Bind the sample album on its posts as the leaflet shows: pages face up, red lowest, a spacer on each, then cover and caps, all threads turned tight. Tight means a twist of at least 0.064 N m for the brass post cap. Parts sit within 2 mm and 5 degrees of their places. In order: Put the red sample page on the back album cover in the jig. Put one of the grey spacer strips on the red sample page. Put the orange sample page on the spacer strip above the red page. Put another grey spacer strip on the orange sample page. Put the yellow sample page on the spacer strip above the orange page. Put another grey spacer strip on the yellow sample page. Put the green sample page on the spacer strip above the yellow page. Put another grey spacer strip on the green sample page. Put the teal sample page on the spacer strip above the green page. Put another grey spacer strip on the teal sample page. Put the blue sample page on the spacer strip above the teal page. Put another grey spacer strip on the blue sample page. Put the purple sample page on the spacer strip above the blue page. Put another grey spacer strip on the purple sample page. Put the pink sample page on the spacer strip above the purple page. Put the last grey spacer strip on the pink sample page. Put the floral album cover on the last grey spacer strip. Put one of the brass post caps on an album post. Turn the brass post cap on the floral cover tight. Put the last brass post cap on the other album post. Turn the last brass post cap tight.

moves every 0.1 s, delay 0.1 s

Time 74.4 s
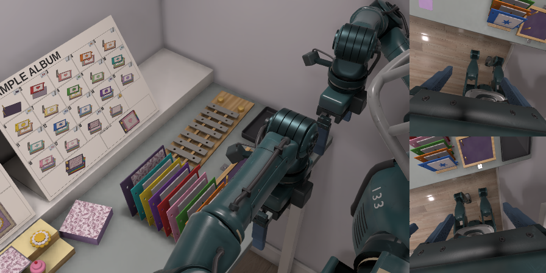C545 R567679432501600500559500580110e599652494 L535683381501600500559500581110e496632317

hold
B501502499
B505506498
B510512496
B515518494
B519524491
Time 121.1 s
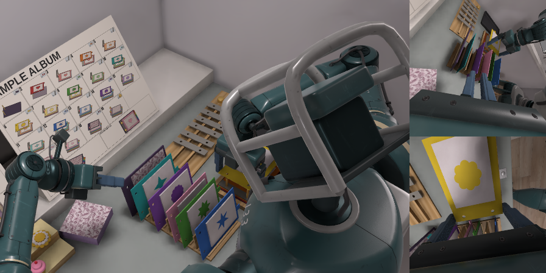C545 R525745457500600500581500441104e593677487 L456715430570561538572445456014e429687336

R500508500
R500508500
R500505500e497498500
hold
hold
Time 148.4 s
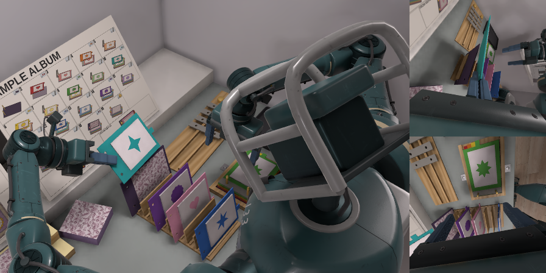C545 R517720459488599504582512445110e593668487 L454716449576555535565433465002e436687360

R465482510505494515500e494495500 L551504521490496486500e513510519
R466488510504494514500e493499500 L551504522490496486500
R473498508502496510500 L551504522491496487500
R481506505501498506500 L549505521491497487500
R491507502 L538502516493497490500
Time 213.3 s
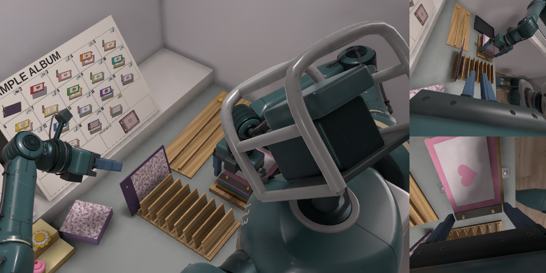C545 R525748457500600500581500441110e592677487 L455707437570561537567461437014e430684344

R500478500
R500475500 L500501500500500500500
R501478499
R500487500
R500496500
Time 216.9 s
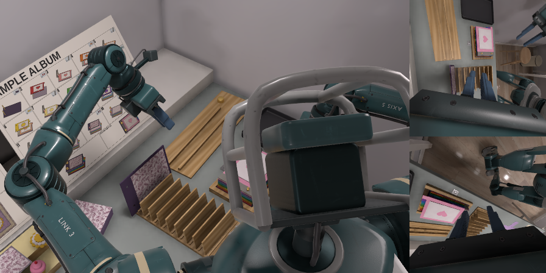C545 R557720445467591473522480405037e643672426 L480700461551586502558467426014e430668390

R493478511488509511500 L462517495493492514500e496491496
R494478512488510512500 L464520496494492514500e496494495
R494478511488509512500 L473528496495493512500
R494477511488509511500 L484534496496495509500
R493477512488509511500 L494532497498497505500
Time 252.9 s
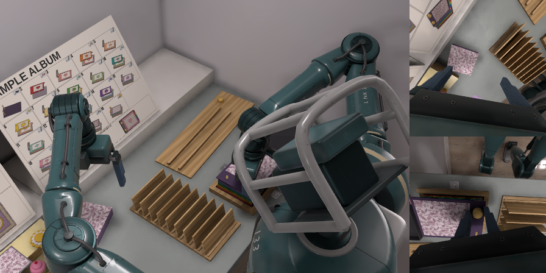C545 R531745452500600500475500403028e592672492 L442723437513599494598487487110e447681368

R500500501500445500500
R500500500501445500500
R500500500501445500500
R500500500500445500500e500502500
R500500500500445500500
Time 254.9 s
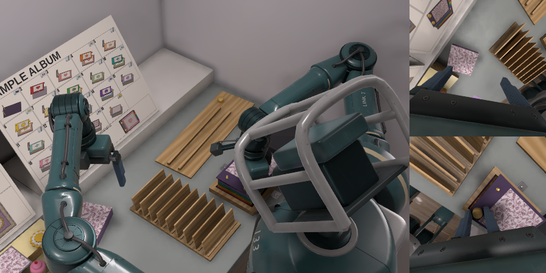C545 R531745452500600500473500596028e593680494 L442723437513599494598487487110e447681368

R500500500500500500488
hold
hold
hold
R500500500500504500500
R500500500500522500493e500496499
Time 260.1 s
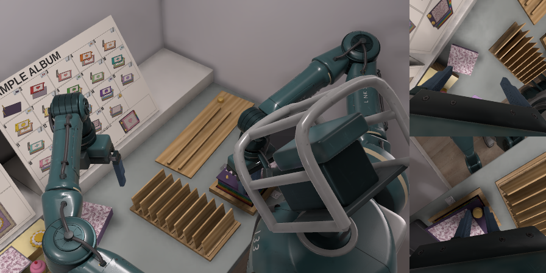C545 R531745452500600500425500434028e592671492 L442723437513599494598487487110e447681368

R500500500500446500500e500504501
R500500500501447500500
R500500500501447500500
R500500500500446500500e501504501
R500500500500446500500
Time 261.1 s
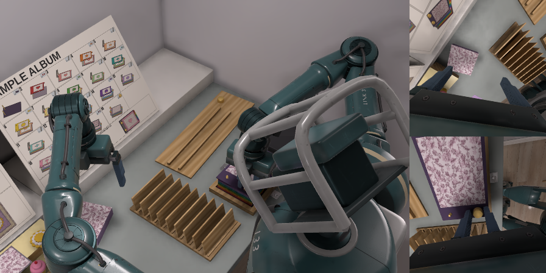C545 R531745452500600500594500467028e592675493 L442723437513599494598487487110e447681368

R500500500501446500500
R500500500501447500500e500503501
R500500500500447499500
R500500500500447499500
R500501500501446500500e501503501
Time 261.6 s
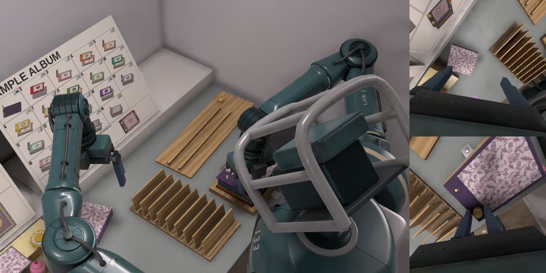C545 R531745452500600500579500561028e592678494 L442723437513599494598487487110e447681368

R500500500501446500500
R500499500500446500500
R500500500500446500500e501502500
R500501501501446500500
R500500500501458500500
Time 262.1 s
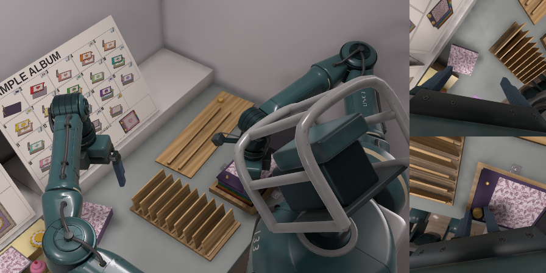C545 R531745452500600500502500600028e593679494 L442724437513599494598487488110e447681368

R500500500500480500500
R500500500500495500500
hold
hold
R500500500500500500488
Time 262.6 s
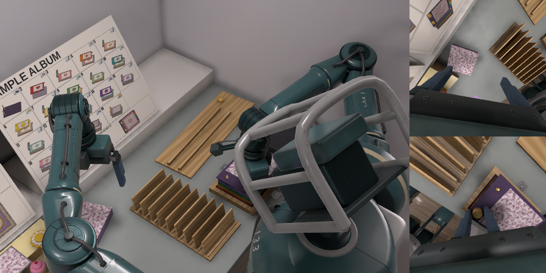C545 R531745452500600500474500597028e593680494 L442723437513599494598487487110e447681368

hold
hold
hold
R500500500500512500500
R500500500500533500494e500497500
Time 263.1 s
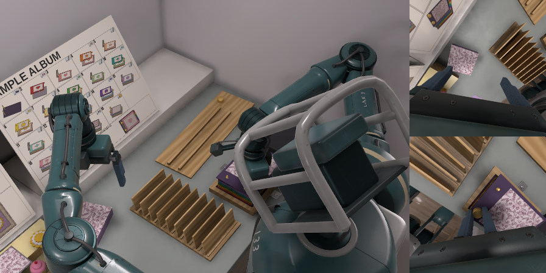C545 R531745452500600500476500597020e593680494 L442723437513599494598487487110e447681368

R500500500500548500500
R500500500499553500500e500495499
R500500500499553500500
R500500500499554500500
R500500500500554500500e500496499
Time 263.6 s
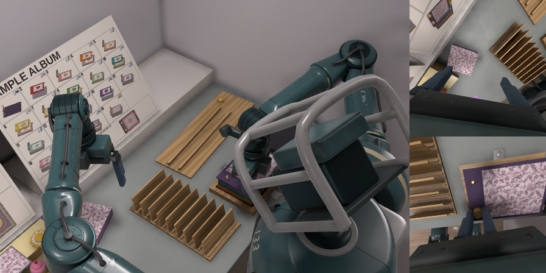C545 R531745452500600500560500580020e592678494 L442723437513599494598487487110e447681368

R500500500500554500500
R500500500500554500500
R500500500499554501500e501495498
R500500500499553501500
R500500500500554500500
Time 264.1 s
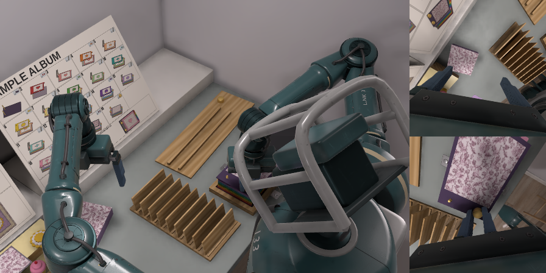C545 R531745452500600500599500483020e592676493 L442723437513599494598487488110e447681368

R500500500500554500500
R500499500500554500500e500495499
R500499500499553500500
R499500500499553501500e501494498
R500500500500554500500
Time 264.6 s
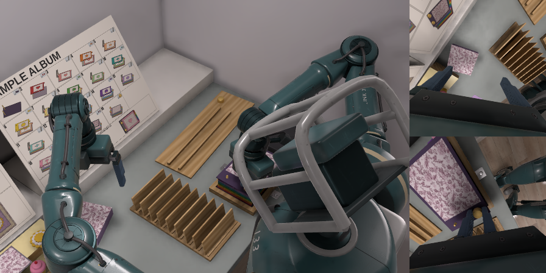C545 R531745452500600500540500408020e592674493 L442723437513599494598487487110e447681368

R500499500500554500500
R500499500500554500500
R500499500500554500500e500494498
R499500500500553500500
R499499500500553500500
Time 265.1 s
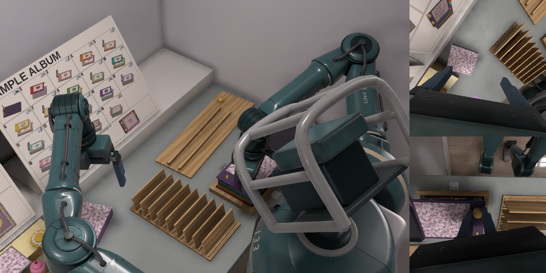C545 R531745452500600500445500416020e592672492 L442724437513599494598487488110e447681368

R500499500499554501500e501493497
R500500500499554501500
R500500500500553500500
R500499500500554500500
R500499500499554500500
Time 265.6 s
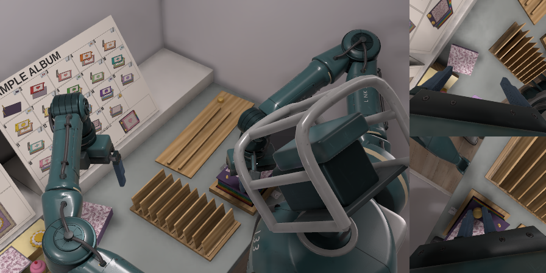C545 R531745452500600500400500490020e592669491 L442723437513599494598487487110e447681368

R500499500499554500500e500493497
R500500500500542500500
R500500500500521500500
hold
hold
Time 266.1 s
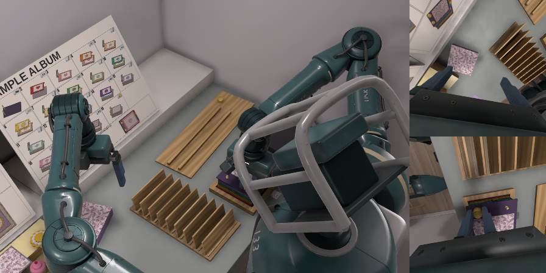C545 R531745452500600500417500555020e592667490 L442723437513599494598487488110e447681368

R500499500500500500510
R500499500500500500508
hold
hold
R500500500500496500500
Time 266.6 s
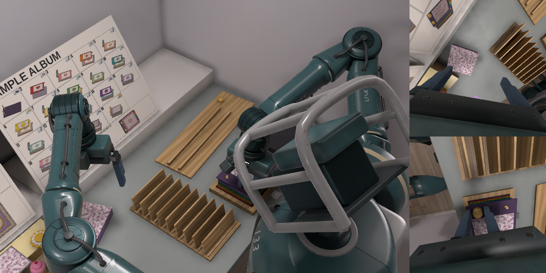C545 R531745452500600500417500555028e592667490 L442723437513599494598487488110e447681368

R500500500500478500500
R500500500500458500500
R500500500501448500500e500504502
R500501500501447500500
R500500500501446500500
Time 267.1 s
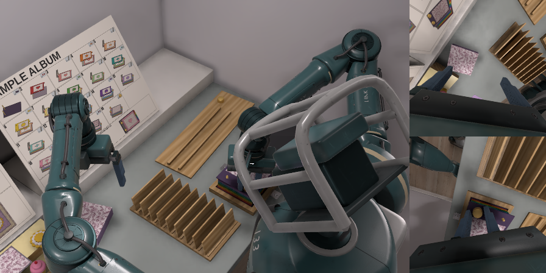C545 R531745452500600500401500488028e592669491 L442723437513599494598487487110e447681368

R500500500500446500500e501504501
R500500500500446500500
R500500500500447500500
R500500500501447500500e500503501
R500500500501446500500
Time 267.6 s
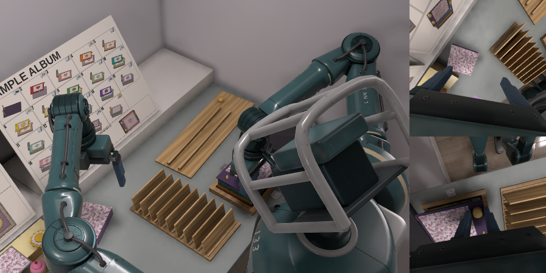C545 R531745452500600500456500410028e592672492 L442723437513599494598487488110e447681368

R500500500500446500500
R500500500500447500500e501505502
R500500500501447500500
R500500500501446500500e500502501
R500500500500446500500
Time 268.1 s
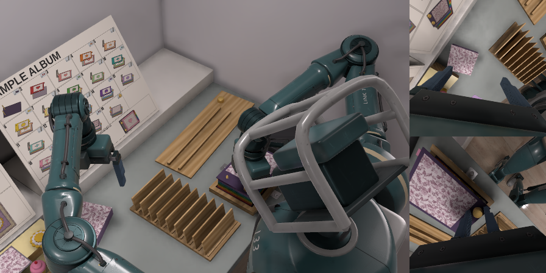C545 R531745452500600500543500410028e592674493 L442723437513599494598487487110e447681368

R500500500500447500500
R500500500501446500500e500502501
R500500500501446500500
R500500500500446500500
R500500500500447499500e500503501
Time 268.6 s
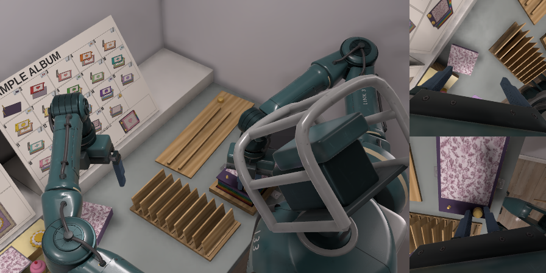C545 R531745452500600500600500496028e592677494 L442723437513599494598487488110e447681368

R500500501501446500500
R500500500501446500500
R500500500500446500500e500502500
R500500500500447500500
R500500500501447500500
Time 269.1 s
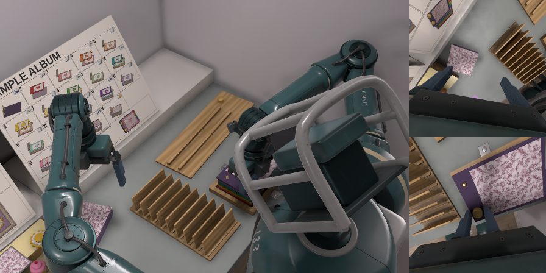C545 R531745452500600500565500576028e593678494 L442723437513599494598487487110e447681368

R500500500501446500500e500502501
R500500500501446500500
R500500500501450500500
R500501500500468499500
hold
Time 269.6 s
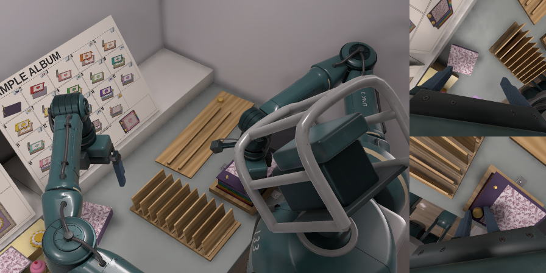C545 R531745452500600500475500597028e593680494 L442723437513599494598487487110e447681368

hold
hold
R500500500500500500483
hold
hold
hold
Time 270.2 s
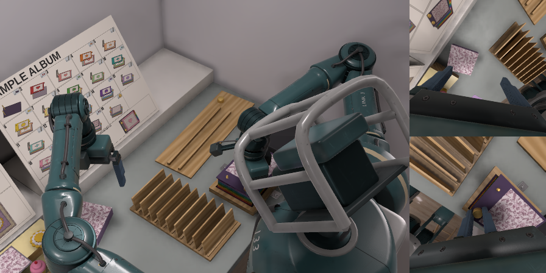C545 R531745452500600500474500596021e592680494 L442723437513599494598487487110e447681368

R500500500500512500500
R500500500500532500500e500495499
R500500500500547500500
R500500500500552500500
R500500500500552501500e501496499
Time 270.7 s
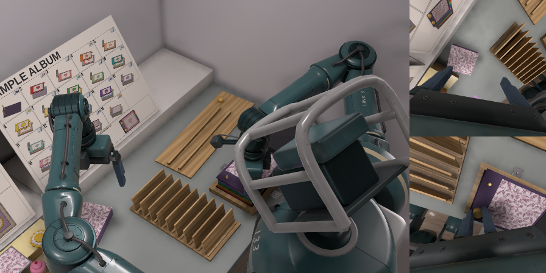C545 R531745452500600500514500599020e592679494 L442723437513599494598487488110e447681368

R500499500500552501500
R500499500499552500500
R500499500499553500500e500496499
R500500500499553500500
R500500500500552500500
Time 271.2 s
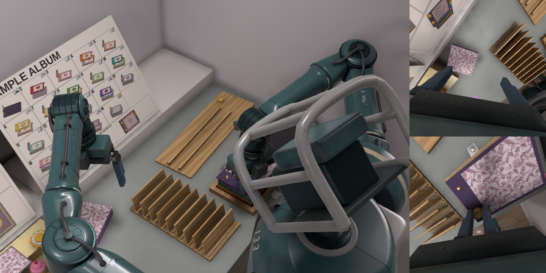C545 R531745452500600500593500536020e592677494 L442723437513599494598487488110e447681368

R500499500500552500500e500496499
R500499500500552501500
R500499500500552501500e501495498
R500500500499552500500
R499500500499553500500
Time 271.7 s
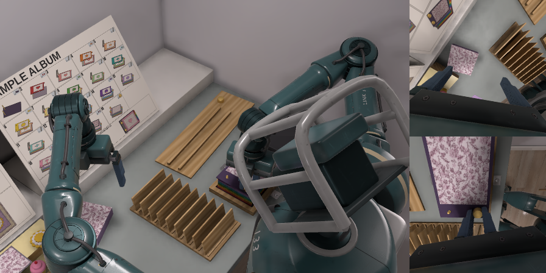C545 R531745452500600500583500444020e592675493 L442723437513599494598487488110e447681368

R500499500500553500500e500495499
R500499500500552500500
R500500500500552500500
R499500500500553501500e500494498
R499499500500552500500
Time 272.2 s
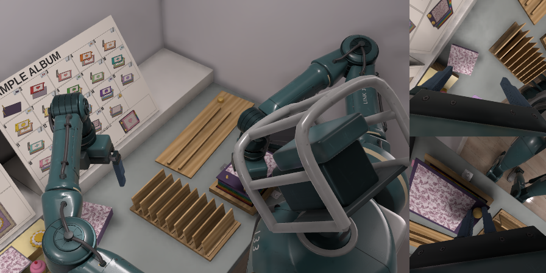C545 R531745452500600500510500400020e592674493 L442723437513599494598487487110e447681368

R499499500499552500500
R500499500500552500500e501495499
R500500500500553501500
R500500500500553500500
R500499500499552500500e500494498
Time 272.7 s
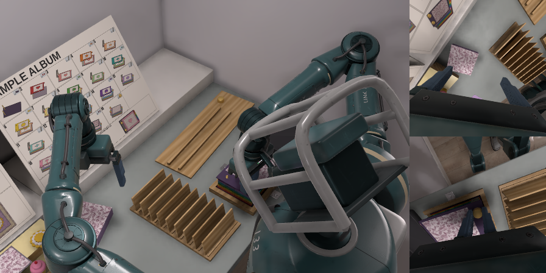C545 R531745452500600500423500436020e592671492 L442723437513599494598487487110e447681368

R500499500499552500500
R500499500500541500500
R500500500500521500500
hold
hold
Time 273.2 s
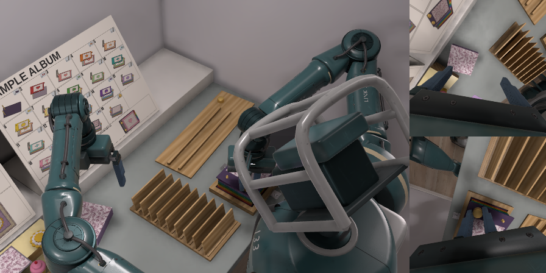C545 R531745452500600500400500506021e592669491 L442723437513599494598487488110e447681368

R500499500500515500500
R500499500500527500500e500495498
R500500500500521500500
hold
hold
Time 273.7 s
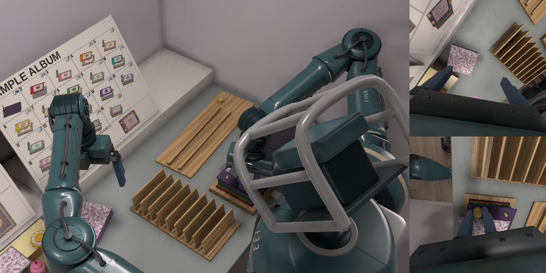C545 R531745452500600500405500532021e592668491 L442723437513599494598487488110e447681368

hold
R500500500500514500500
R500500500500527500500
R500500500500521500500
hold
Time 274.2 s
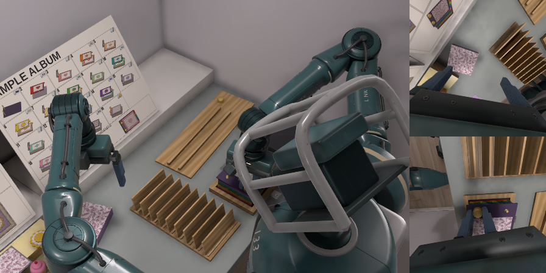C545 R531745452500600500415500553020e592668491 L442723437513599494598487488110e447681368

hold
hold
R500500500500501500510
R500500500500501500508
hold
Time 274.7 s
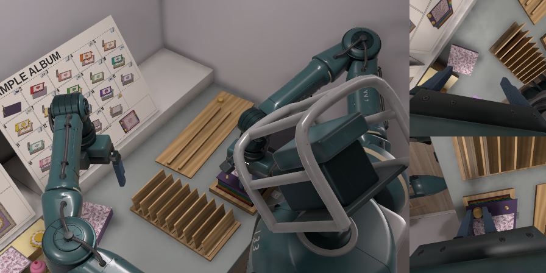C545 R531745452500600500417500555026e592668491 L442723437513599494598487487110e447681368

hold
R500495500
R500488500
R500483500
R500483500e506492496
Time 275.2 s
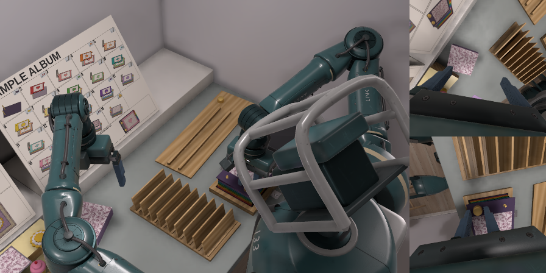C545 R531742452500600500417500555028e592667490 L442723437513599494598487487110e447681368

R500488500500489500500e504495497
R500495500500470500500e502501500
R500499500500457500500
R500500500500453500500
R500500500501452500500
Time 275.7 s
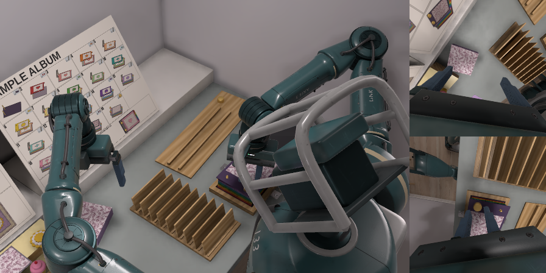C545 R531738452500600500400500504028e594667490 L442723437513599494598487488110e447681368

R500500500501451500500e499504502
R500500500500451500500
R500500500500452500500
R500500500501452500500
R500500500501452500500e499503501
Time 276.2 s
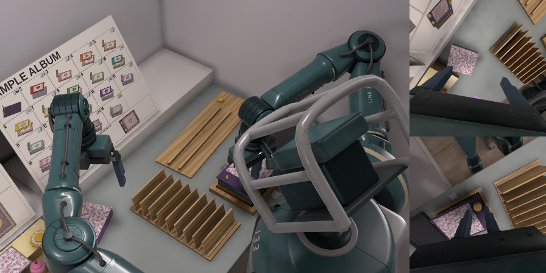C545 R531738452500600500434500425028e594671491 L442723437513599494598487487110e447681368

R498500505500461500506
R493499515500476500500
R487498527500484500500
R482498538500485500500
R479498545500483500500
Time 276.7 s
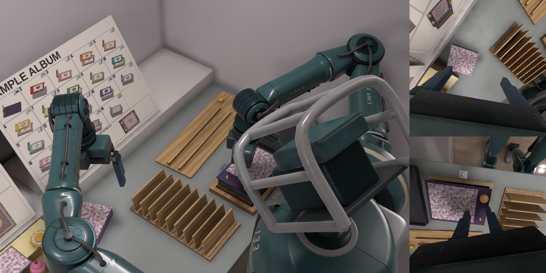C545 R527737460500600500475500403034e595673492 L442723437513599494598487487110e447681368

R478497547501482500500e494502501
R477497547501482500500e490500501
R478497546501482500500e487500501
R478497546500482501500
R478497547500481501500
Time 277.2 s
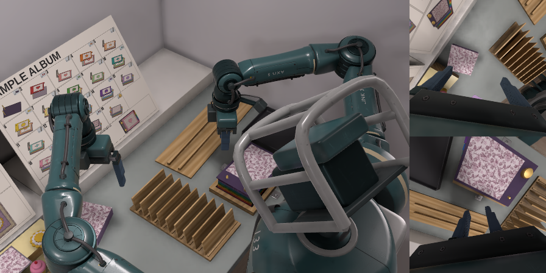C545 R515736486501600500507500400034e591675493 L442723437513599494598487488110e447681368

R479498548501481501500
R480499549501482500500
R484500550501482500500
R489502551501482501500
R497505551501483501500
